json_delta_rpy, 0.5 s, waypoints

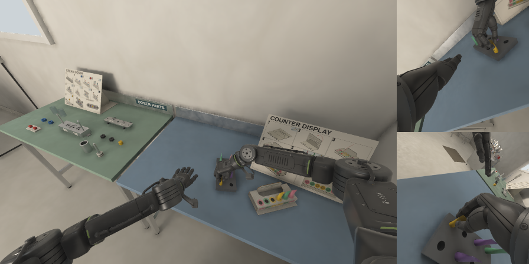R 503 -212 67, 0 0 -100, 32 95 0, 5, tips 13 29 105, 20 46 106, 6 47 106, -8 34 55, -18 33 50. L 463 -41 114, 8 -3 -100, -90 43 -9, 25, tips 46 -87 62, 23 -121 81, 4 -129 86, -15 -122 82, -33 -103 71. Base. Camera 137 -20 691, 74 -17 -65, -22 -98 0

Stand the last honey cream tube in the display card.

{"right": {"position": {"x": -2.2, "y": -4.3, "z": 34.6}, "rotation": {"roll": -0.2, "pitch": 0.3, "yaw": -1.5}, "grip": 0.00, "thumb": {"thumb_x": 1.5, "thumb_y": 12.2, "thumb_z": -4.5}, "index": {"index_x": -1.3, "index_y": -5.2, "index_z": -2.3}, "middle": {"middle_x": -1.0, "middle_y": -5.4, "middle_z": -2.9}, "ring": {"ring_x": 0.0, "ring_y": 0.0, "ring_z": -2.0}, "little": {"little_x": 0.5, "little_y": 0.0, "little_z": -2.0}}, "left": {"position": {"x": 0.2, "y": -0.1, "z": -0.2}, "thumb": {"thumb_x": 0.1, "thumb_y": 0.1, "thumb_z": 0.0}, "index": {"index_x": 0.0, "index_y": -0.1, "index_z": -0.1}, "middle": {"middle_x": 0.1, "middle_y": 0.0, "middle_z": -0.2}, "ring": {"ring_x": 0.1, "ring_y": 0.0, "ring_z": 0.0}, "little": {"little_x": -0.1, "little_y": -0.3, "little_z": -0.3}}, "base": {"forward": 0.1, "left": 0.1, "turn_left": 0.0}}
